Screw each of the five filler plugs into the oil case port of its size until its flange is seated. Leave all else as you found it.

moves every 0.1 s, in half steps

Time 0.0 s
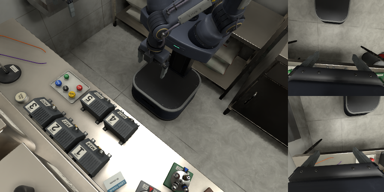C560 R421662453500600500577500436110e474576504 L522672381500600500576500436110e584568397

R503498499500500500460 L502498501
R506500482500498500460
R510502455498494499460
R514506425497488501500 L503500499
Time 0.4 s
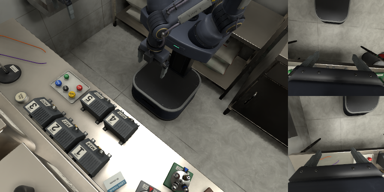C560 R422663446501600499579499438090e472577502 L522672381500600500576500436110e584568397

R518512404496482502460
R520518391495476501460
R522524385493472500471
R521530382493468500500
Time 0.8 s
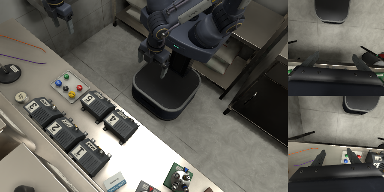C560 R426667422501600495589497454065e466584490 L522672381500600500576500436110e584568397

R521532382492466502500
R522536385492466502500
R522540385492464502500
R521544387492464505500
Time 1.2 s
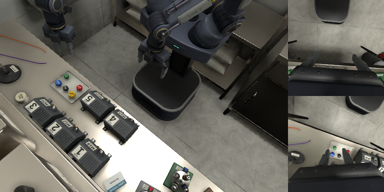C560 R430676397502600491598496479041e462595473 L523672381500600500576500436110e584568397

R519546390492468505500
R519548393491470504500
R519552397492472505500
R515554411495478504500
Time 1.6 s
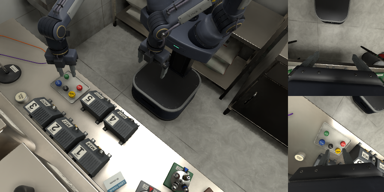C560 R434687375501599486600499500041e463610455 L523672381500600500576500436110e584567397

R512552428495482504500
R507546449496488502500
R504540470496494502500
R502528485
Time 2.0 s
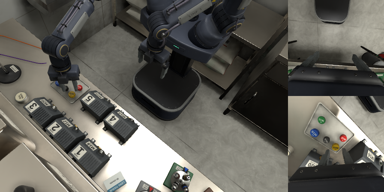C560 R435697365501599485600500508041e467622444 L523672380500600500576500436110e584567397

R500510496499498502500
R502500501
R501498503500500500500
hold
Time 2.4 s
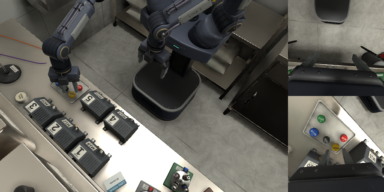C560 R435698364501599485600500509041e467624443 L523672381500600500576500436110e584567397

hold
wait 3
R502496504
hold
hold
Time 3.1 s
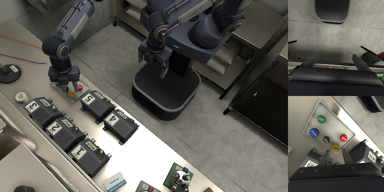C560 R435697364501599485600500509041e467623443 L523672381500600500576500436110e584567397

hold
R503514499
R504528498
R501532498
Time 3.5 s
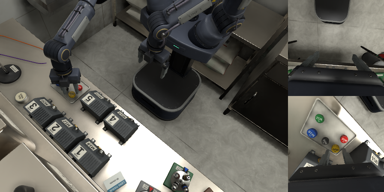C560 R435701364501599485600500509041e467625442 L523672380500600500576500436110e584567397

R500528500
R503522499
R503514499
hold
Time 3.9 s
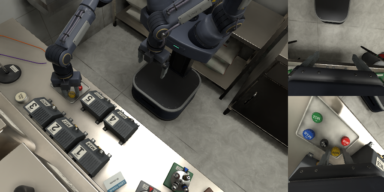C560 R435706363501599485600500509041e468629441 L523672381500600500576500436110e584567397

hold
R501498503500500500460
hold
hold
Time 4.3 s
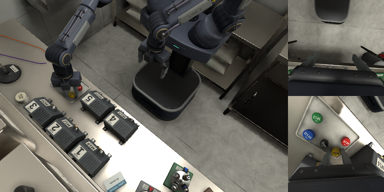C560 R435706364501599485600500509030e468629441 L523672381500600500576500436110e584567397

hold
hold
hold
R502474501498482503500
R503450499498460508500e495482509
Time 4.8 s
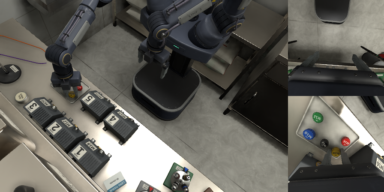C560 R435704364501599484599501514029e467628442 L523672380500600500576500436110e584567397

R499442497496432519500
R498448496493406531500
R497454493491396539500
R495458492492394544500
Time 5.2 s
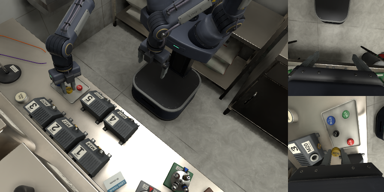C560 R434693362493597478570521568029e465619447 L523672381500600500576500436110e584567397

R494460490495396551500
R495462485500398556500
R495464481506400557500e498478515
R493466477510402562500e499486509
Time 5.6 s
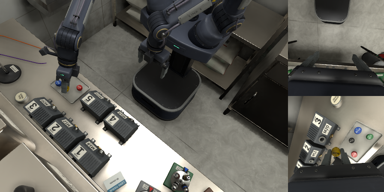C560 R433686359476591466492533594029e464611453 L523672381500600500576500436110e584567397

R488476470513406564500
R487488462518408564500
R486504461521422554500
R484516467519442539500
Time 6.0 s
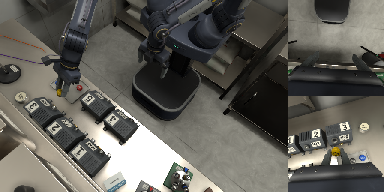C560 R430683351463582457428503569029e466611451 L523672381500600500576500436110e584568397

R490514482511470521500
R497504493504488509500
hold
hold
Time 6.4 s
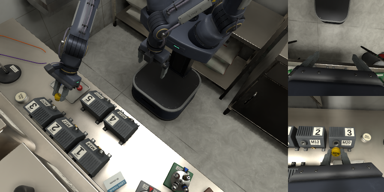C560 R428685349461581456419492558029e466614448 L523672381500600500576500436110e584568397

R492512493
R483524485
R483528481
R485520482
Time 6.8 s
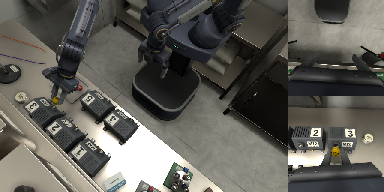C560 R425689346461581456419493558029e466620445 L523672380500600500576500436110e584568397

R491514488
R492510493
R496508495
R498508496496506495500
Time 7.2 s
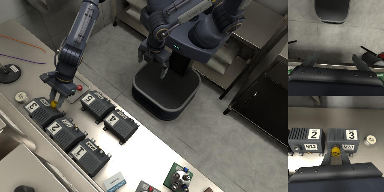C560 R424692344461581456419493558029e467624443 L523672381500600500576500436110e584568397

R498504496479534473500
R500500500460564450500
R500502500450578440500
R500500500449582437500
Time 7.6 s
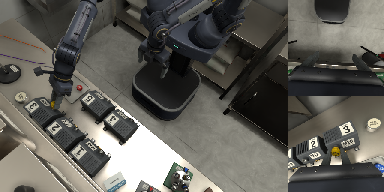C560 R423693343467580449449530581029e465625445 L523672381500600500576500436110e584568397

R500500500448584434500e482500522
R500502500449582437500
R499502502449582437500
R499502502451578438500
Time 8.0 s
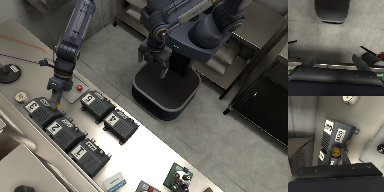C560 R423692343469572438522569569029e463622449 L523672381500600500576500436110e584568397

R499502502455574443500
R499502502458570445500
R499504502459566448500
R501504503461566449500
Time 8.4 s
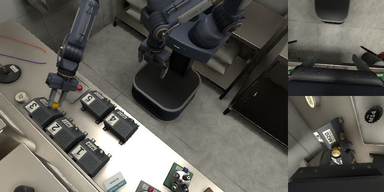C560 R423692343463564433574564520029e470614445 L523672381500600500576500436110e584568397

R501506503462566447500
R501506503458572442500
R501504503452580436500
R501504503448584434500
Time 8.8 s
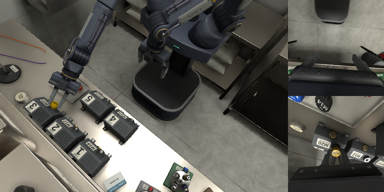C560 R423692343453559434588526460029e489610431 L523672380500600500576500436110e584568397

R501504503448582434500
R501504503448582434500
R501504503448580434500
R502504504448582434500
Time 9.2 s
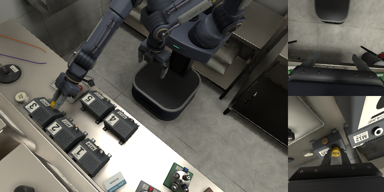C560 R423692343443560443548468418029e501613424 L523672380500600500576500436110e584568397

R502502504447582433500
R502502504446582435500
R505500503447582433500e508520491
R505498503447580436500
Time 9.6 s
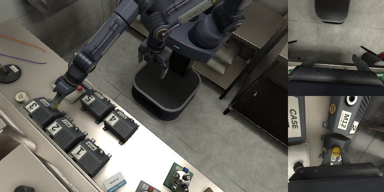C560 R423693343442567454473431432029e506618421 L523672380500600500576500436110e584568397

R505498503447582436500
R505496503447584436500
R505496503450578440500
R505494503468552460500
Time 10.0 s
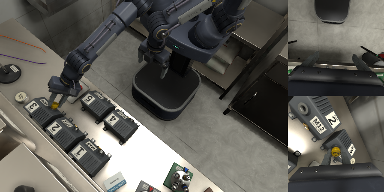C560 R423693343449576459419442492029e504621420 L523672380500600500576500436110e584568397

R505494503487520483500
hold
hold
R505494503500500500513
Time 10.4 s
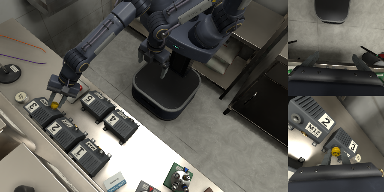C560 R423693343451577460415448503029e504621421 L523672380500600500576500436110e584568398

hold
hold
hold
R501496503502496501500
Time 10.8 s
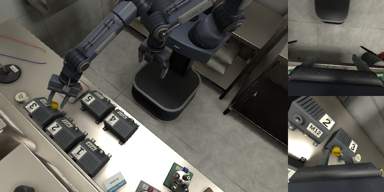C560 R424692344451577459415448502042e504620420 L523672381500600500576500436110e584568397

R498500503512466519500
R496500502522432541500
R498500503530414551500
R501500503535412551500
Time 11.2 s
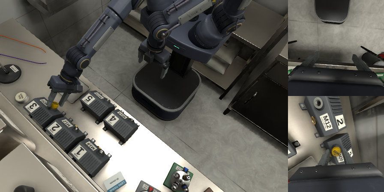C560 R423692344453572449443431455042e500615424 L523672380500600500576500436110e584568397

R502500501541414552500
R500500500548418556500
R500498500549420559500
R502498501549420559500
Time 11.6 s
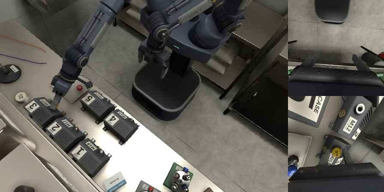C560 R423693343455571445512444418042e492611429 L523672380500600500576500436110e584568397

R501498503549420562500
R501498503550420560500
R502498501552420561500
R501498503549422562500
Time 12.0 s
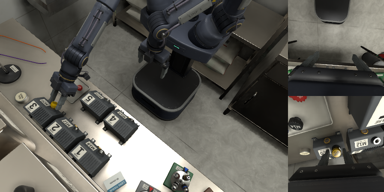C560 R423693343455571446574496433042e488611431 L523672381500600500576500436110e584568397

R502498501548422561500
R501498503549422559500
R501498503550422560500
R502498501549420562500
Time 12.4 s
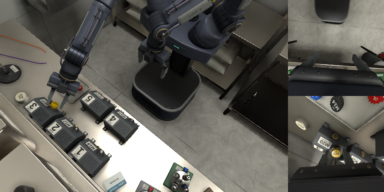C560 R423693343455571446587549492042e484611434 L523672380500600500576500436110e584568397

R502498501549420562500
R501498503550422560500
R501498503550422560500
R502498501547426558460
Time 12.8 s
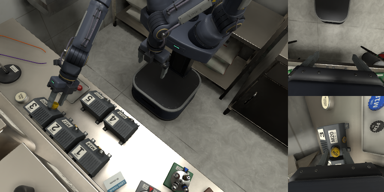C560 R423693344455571446544570556042e480611436 L523672380500600500576500436110e584568397

R502498501530450539460
R502498501512480514460
hold
hold
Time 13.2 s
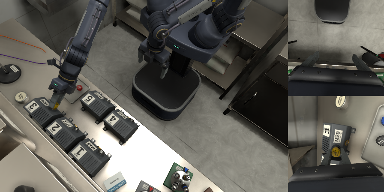C560 R423692343455571446526569568029e478612437 L523672380500600500576500436110e584568397

R502500504500500500470
R502500504498504496500
R502500504479532476500
R502500504460566450500
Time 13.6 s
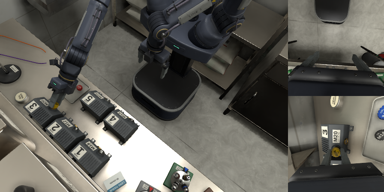C560 R423693343455571446544571556029e479612437 L523672380500600500576500436110e584568397

R502500504447584436500
R502500504445588432500
R502500504447586433500
R502500504447586433500
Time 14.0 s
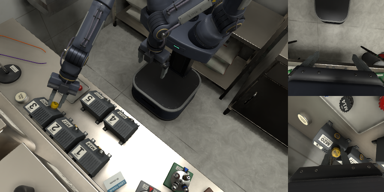C560 R423693343455571445588545486029e483611434 L523672380500600500576500436110e584568397

R501500503447586433500
R501500503447588433500
R501500503446588431500
R501500503446586431500
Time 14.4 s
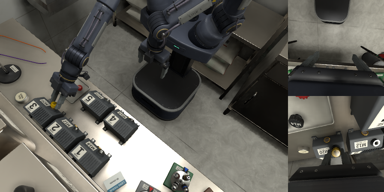C560 R423693343455571445566485426029e488611431 L523672380500600500576500436110e584568397

R501500503447584433500
R501500503447586433500
R500500504447586433500
R500500504447586433500
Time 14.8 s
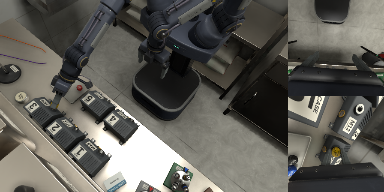C560 R423693343455571445494437423029e492612428 L523672380500600500576500436110e584568397

R500500504447584433500e510506492
R500500504447586433500
R500500504447586433500
R501500505447586433500
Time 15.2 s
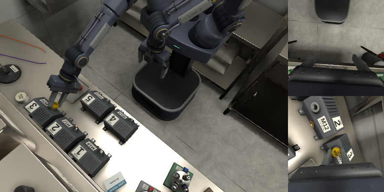C560 R423693343455570445427436478029e495613426 L523672380500600500576500436110e584567397

R501500505448586434500
R501500505448586432500
R501502505448586432500
R501502505450582435500
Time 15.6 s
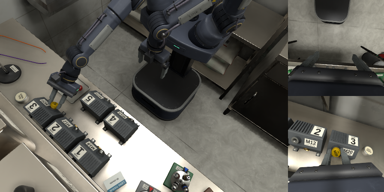C560 R423693343454570445415483549029e500615423 L523672380500600500576500436110e584567397

R501502505467554457500
R501500505488520481500
hold
hold
R501500505501498498510
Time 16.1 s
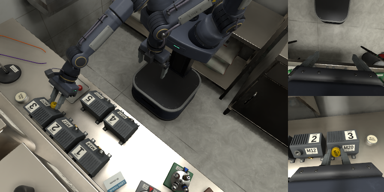C560 R423693343454570446423500564029e502616422 L523672380500600500576500436110e584567397

R501500505501498498509
hold
R502500504
R503498499511482513500
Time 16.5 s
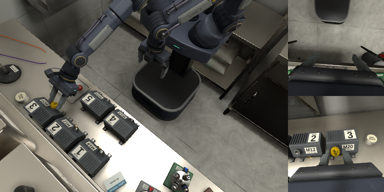C560 R423693344455571446422499563038e501616423 L523672381500600500576500436110e584567397

R503498499530450539500
R502496501547424558500
R501496503553416564500
R501500503556414566500
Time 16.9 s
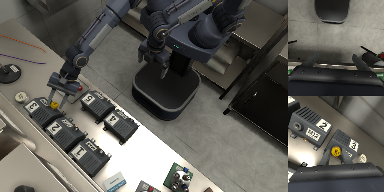C560 R423693343455571446413451507038e498614424 L523672380500600500576500436110e584567397

R502498501555412568500
R502498501553412567500
R501498503554414565500
R501498503554414565500
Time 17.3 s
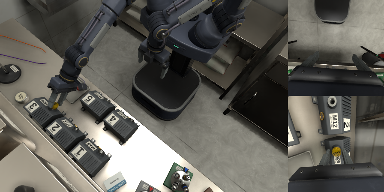C560 R423693343455571446464430438038e494612427 L523672380500600500576500436110e584567397

R501498503554414565500
R501498503554414565500
R500498500552416566500
R500498500553414567500
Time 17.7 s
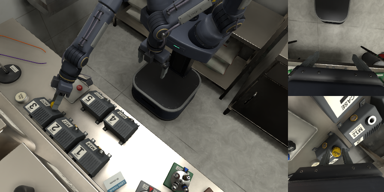C560 R423693343455571445541462417038e490611430 L523672380500600500576500436110e584567397

R502498501554414565500
R501498503556414566500
R501498503554416565500
R502498501553414567500
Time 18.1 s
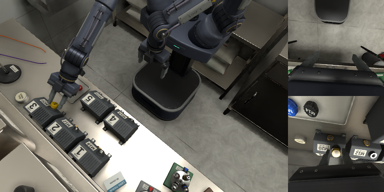C560 R423693343455571446587523457038e486611432 L523672380500600500576500436110e584567397

R502498501552414566500
R502498504554412565500
R501498503554414565500
R502498501553414567500
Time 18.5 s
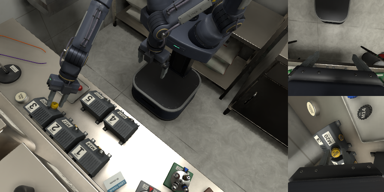C560 R423693343455571446568566531038e481611435 L523672381500600500576500436110e584567397

R502498501553414567500
R501498503544430554462
R500498500521466527500
R502498501
